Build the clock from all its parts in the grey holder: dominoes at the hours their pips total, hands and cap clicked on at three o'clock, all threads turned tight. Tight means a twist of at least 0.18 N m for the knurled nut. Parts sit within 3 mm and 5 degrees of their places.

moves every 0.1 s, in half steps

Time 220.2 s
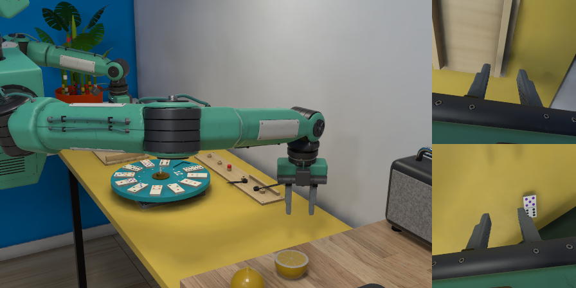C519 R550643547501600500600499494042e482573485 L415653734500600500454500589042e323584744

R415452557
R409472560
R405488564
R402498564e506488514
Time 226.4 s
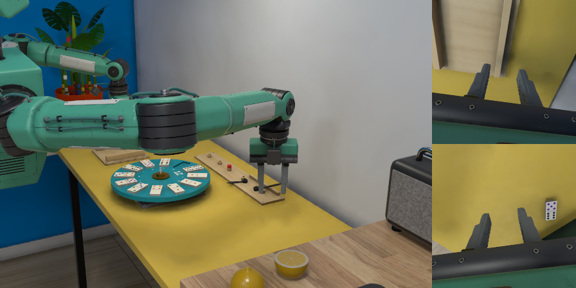C519 R536637557501600500600499494042e480570483 L415653734500600500454500589042e323584744

R404498563e506488514
R402500564e507484518
R402500564
R405500564
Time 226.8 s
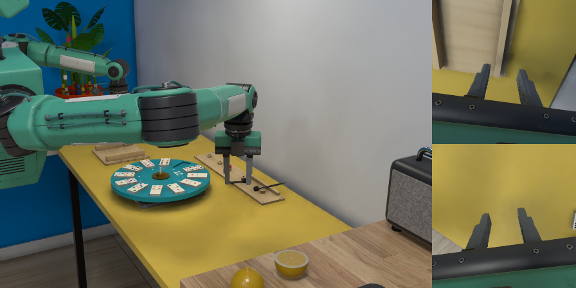C519 R513637572501600500600499494042e481568486 L415653734500600500454500589042e323584744

R408502561
R415506557e518488539
R434512542e516490541
R457514528
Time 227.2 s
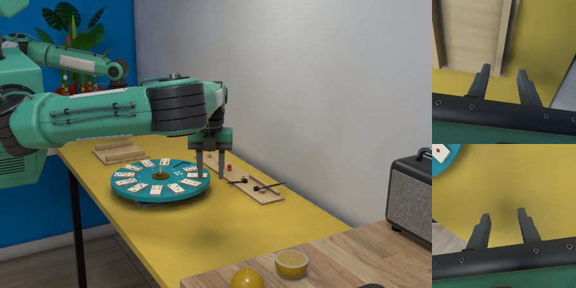C519 R498639583501600500600499494042e484565493 L415653734500600500454500589042e323583744

R478510512
R492504503
hold
hold
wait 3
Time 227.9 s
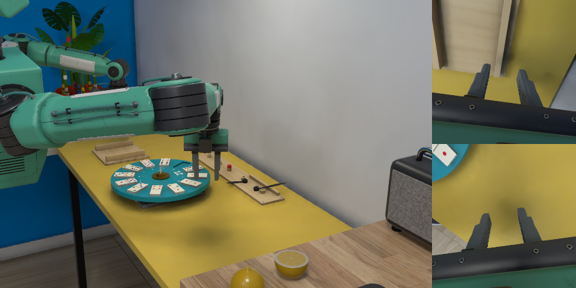C519 R496640584500600500600500494042e485566495 L415653734500600500454500589042e323583744

R500498497
hold
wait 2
R521496484
R545492468
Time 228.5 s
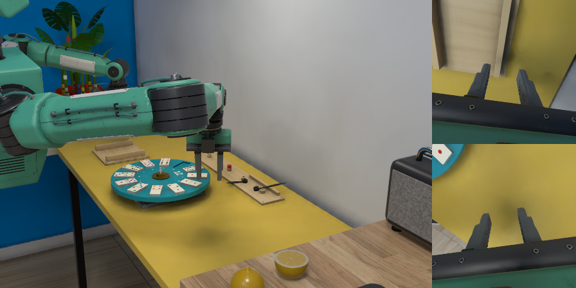C519 R499639582500600500600500494042e485566494 L415654734500600500454500589042e323583744

R567494451
R584496439
R591498435e488510475
R592498436e490506479
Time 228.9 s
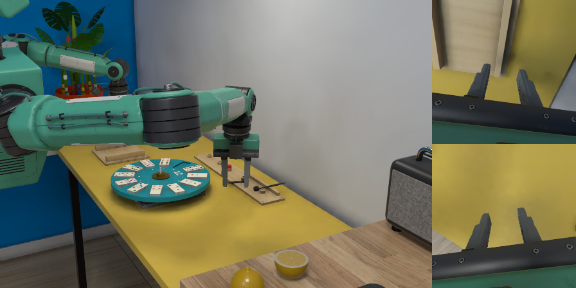C519 R515639571500600500600500494042e482569486 L415653734500600500454500589042e323583744

R592498436e494510486
R591498435e497508492
R591500435
R589504436
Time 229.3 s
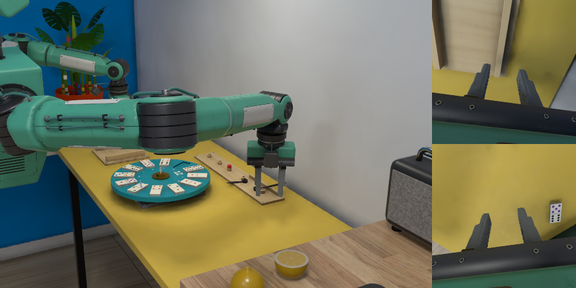C519 R537639556500600500600501494042e480570484 L415653734500600500454500589042e323583744

R586522439
R582540443
R575558448
R568568452
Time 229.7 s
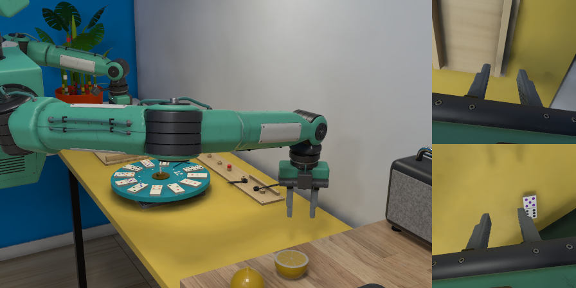C519 R554649544499600500600501494042e483575486 L415653734500600500454500589042e323583744

R561572456e522530535
R557570461e522526541
R546556469e521530536
R532538478e515524528
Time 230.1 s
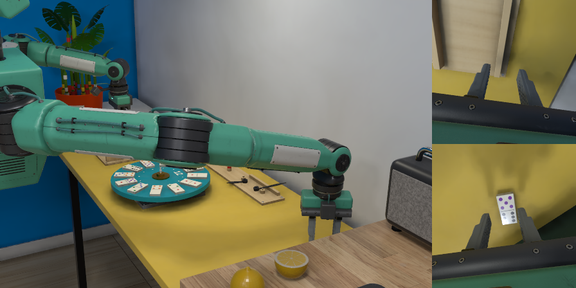C519 R565662536499600500600501494042e487581493 L415653734500600500454500589042e323584744

R515520490
hold
hold
hold
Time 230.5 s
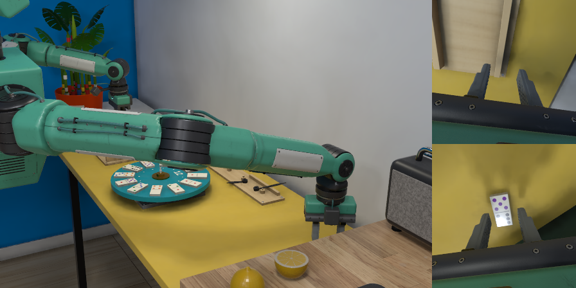C519 R566664535500600500600500494042e487582494 L415653734500600500454500589042e323583744

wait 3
R497496500
hold
R497498500
hold
hold
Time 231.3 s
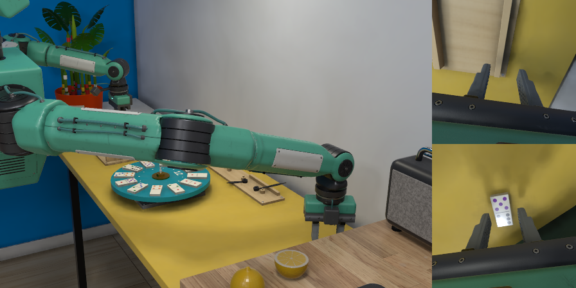C519 R566664535500600500600500494042e487582494 L415653734500600500454500589042e323583744

R482476510
R464454523
R448432534
R437422539
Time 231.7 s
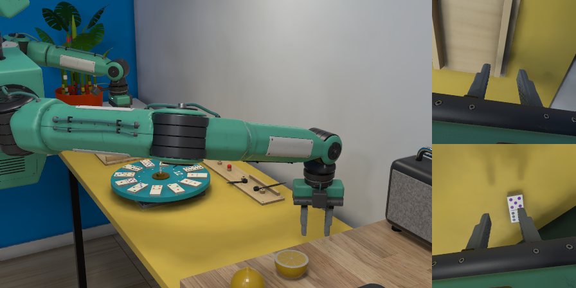C519 R559654541500600500600500494042e485578490 L415653734500600500454500589042e323583744

R433416544
R430420547
R422434552
R413452558e491478492
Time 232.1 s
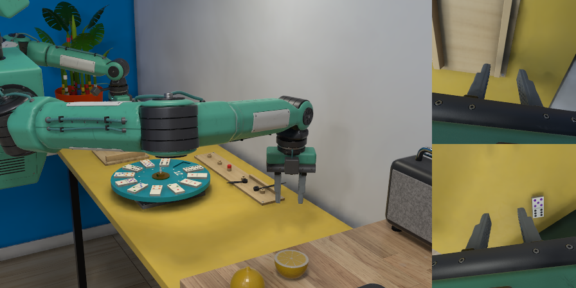C519 R543639552501600500600499494042e481572484 L415653734500600500454500589042e323583744

R408474561e496480499
R405490564e500484506
R405498564
R402500564
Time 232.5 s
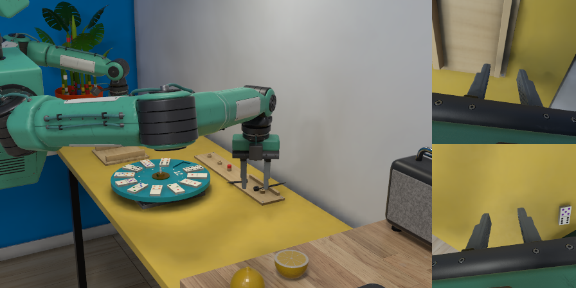C519 R524637565501600500600499494042e480569484 L415653734500600500454500589042e323583744

R402498564
R404500563
R408504561e516484538
R416508555
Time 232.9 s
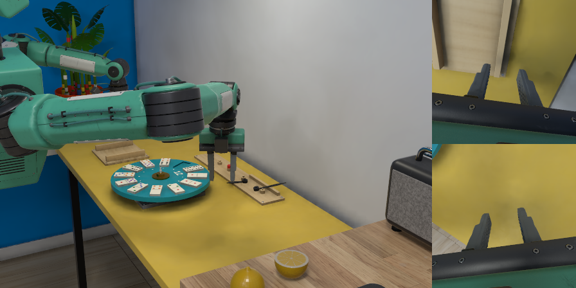C519 R504638579501600500600499494042e483566489 L415653734500600500454500589042e323583744

R436510544
R455514529
R476510513
hold
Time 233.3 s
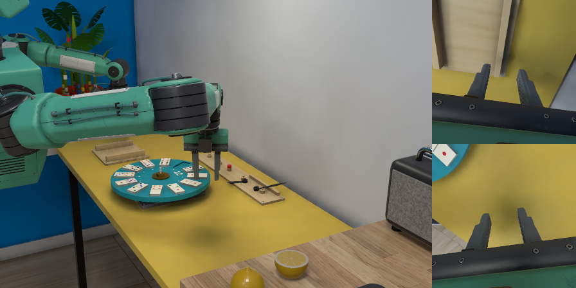C519 R496640584501600500600499494042e485566495 L415653734500600500454500589042e323584744

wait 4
R500500497
hold
hold
hold
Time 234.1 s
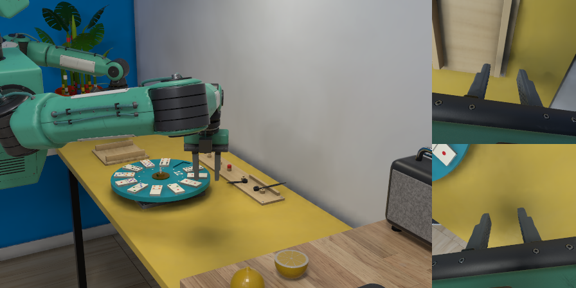C519 R496640584500600500600500494042e485566494 L415653734500600500454500589042e323584744

R521496484
R545492468
R567492451
R584496439e487508471
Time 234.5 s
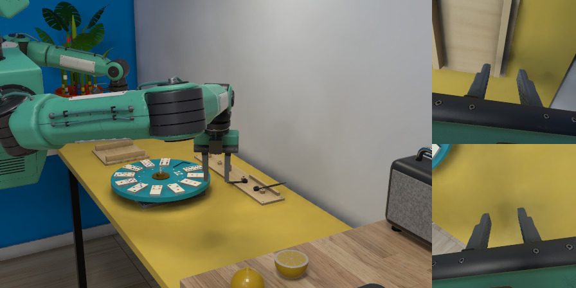C519 R505639579500600500600500494042e483567490 L415653734500600500454500589042e323584744

R591498435e488508475
R592498436e491508480
R592498436
R591498435
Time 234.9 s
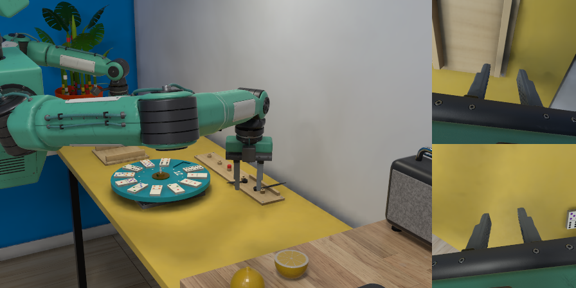C519 R524639565500600500600500494042e481569484 L415653734500600500454500589042e323583744

R591500435
R591504435
R586520439e512508517
R582540443
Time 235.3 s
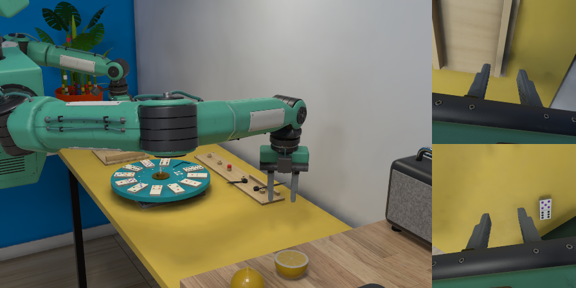C519 R544641551499600500600501494042e481572484 L415653734500600500454500589042e323583744

R577556449
R568570452
R563574455
R557570461
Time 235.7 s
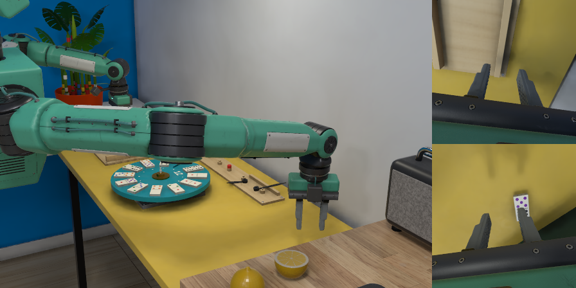C519 R559655540499600500600501494042e485578489 L415653734500600500454500589042e323584744

R545556471
R531538480
R515518490
R503504497
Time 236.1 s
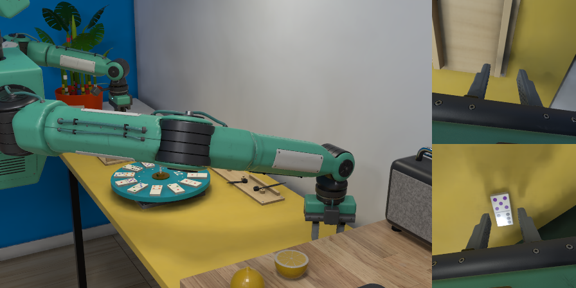C519 R566664535499600500600501494042e487583494 L415653734500600500454500589042e323584744

hold
R499498499
R496494501
R482478510
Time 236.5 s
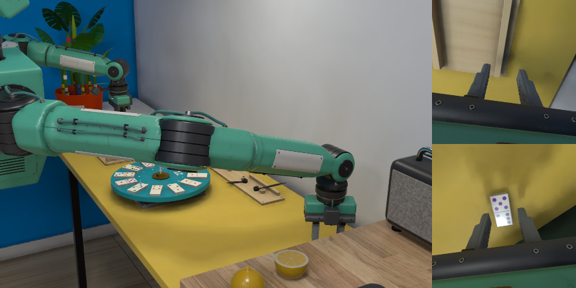C519 R566664535500600500600500494042e487583494 L415653734500600500454500589042e323584744

R465456522
R450434532e485460478
R439420541e484458476
R432416545
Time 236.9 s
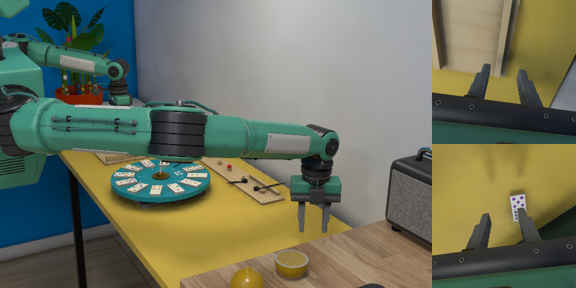C519 R557652542500600500600500494042e484576488 L415653734500600500454500589042e323583744

R429420548
R423434551
R415452557
R408474561
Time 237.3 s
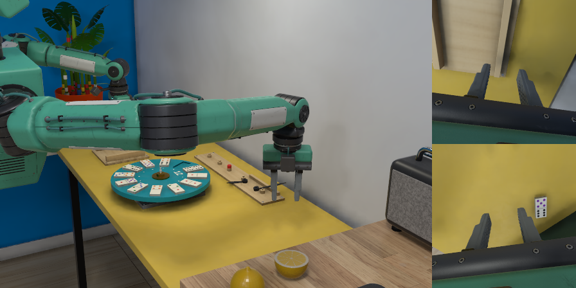C519 R541638553501600500600499494042e480571484 L415653734500600500454500589042e323583744

R405490564e502486507
R404498566e504484513
R404498566
R402500564
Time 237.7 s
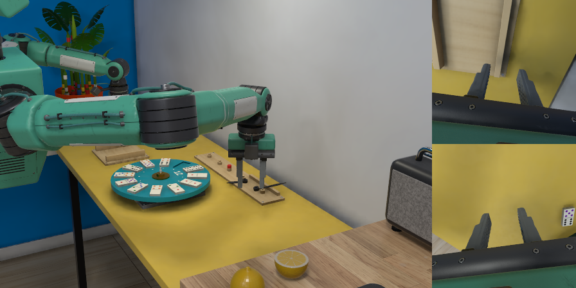C519 R524637565501600500600499494042e481568485 L415653734500600500454500589042e323583744

R404500563
R408502561e516486538
R415506557e518484542
R433512544
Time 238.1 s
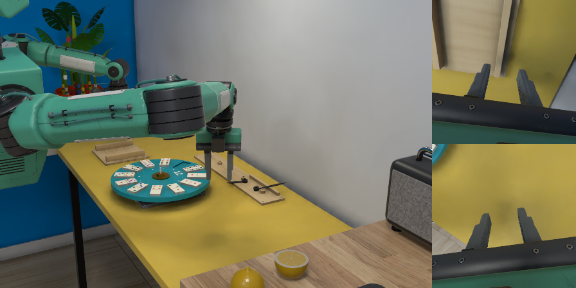C519 R502638580501600500600499494042e484565491 L415653734500600500454500589042e323583744

R455514529
R478510512
R493504502
hold
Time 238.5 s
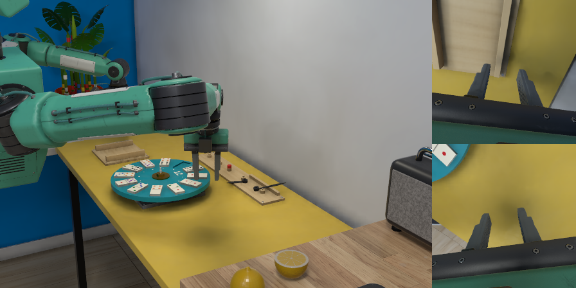C519 R496640584501600500600499494042e485565495 L415654734500600500454500589042e323583744

hold
R521494484
R545492468
R567494451
